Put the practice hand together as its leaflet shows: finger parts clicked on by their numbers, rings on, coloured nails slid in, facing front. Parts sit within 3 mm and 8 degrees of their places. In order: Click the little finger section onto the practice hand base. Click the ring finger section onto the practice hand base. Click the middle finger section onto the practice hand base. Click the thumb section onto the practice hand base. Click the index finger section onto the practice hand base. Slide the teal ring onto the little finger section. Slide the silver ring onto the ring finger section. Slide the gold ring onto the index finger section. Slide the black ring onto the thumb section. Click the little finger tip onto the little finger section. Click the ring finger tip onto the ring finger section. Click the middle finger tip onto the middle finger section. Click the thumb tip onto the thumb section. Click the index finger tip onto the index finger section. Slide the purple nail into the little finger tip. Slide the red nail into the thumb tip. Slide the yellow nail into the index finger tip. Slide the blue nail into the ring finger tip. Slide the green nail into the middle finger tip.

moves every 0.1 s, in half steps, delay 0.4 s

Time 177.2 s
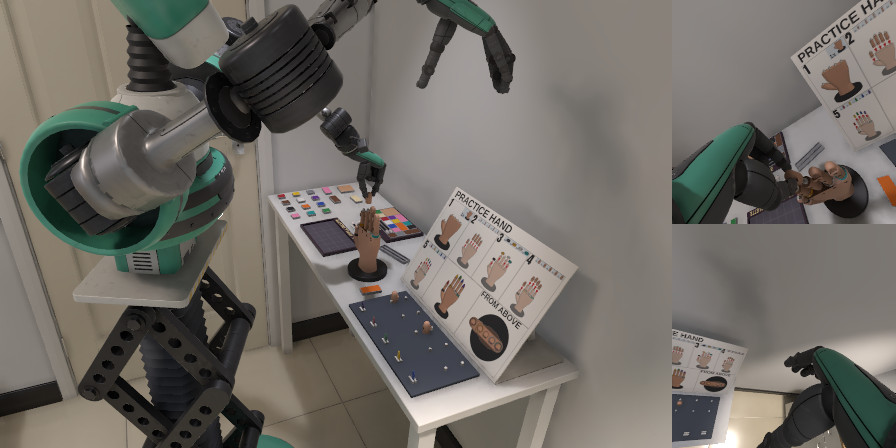C528 R552543448500600500600500495096t515488623i521606624m504606625r487607622l472604602e490527379 L527642557496600500412497453002t515466624i516443626m506455563r490458556l478458551e439548577

L503508499
L502508501
L500506500
L498508499
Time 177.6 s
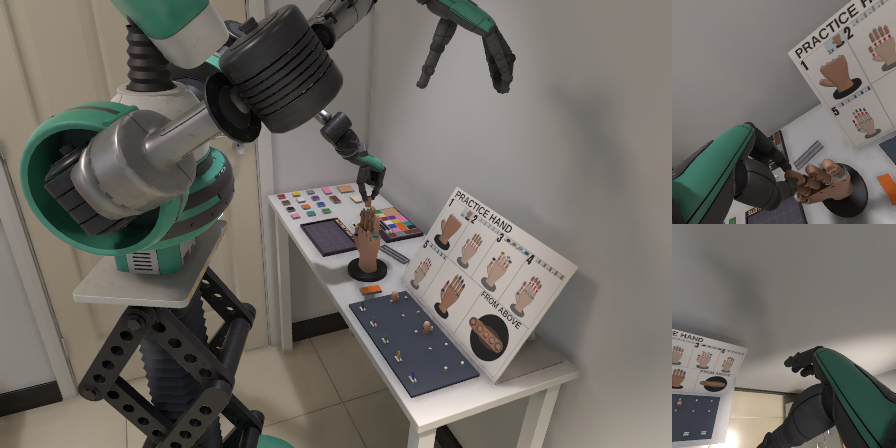C528 R552543448500600500600500495096t515488623i521606624m504606625r487607622l472604602e490527379 L527643557496600500412497453002t515466624i516443626m506455563r490458556l478458551e440550577

L498510499
hold
hold
hold
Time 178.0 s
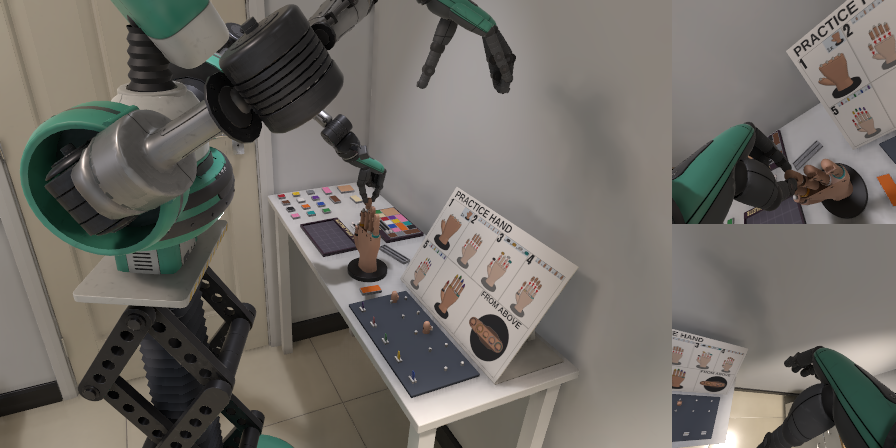C528 R552543448500600500600500495096t515488623i521606624m504606625r487607622l472604602e490527379 L527645557496600500412497453002t515466624i516443626m506455563r490458556l478458551e440551578

L500508500
L500516500
L500520500
L499524502500498500500
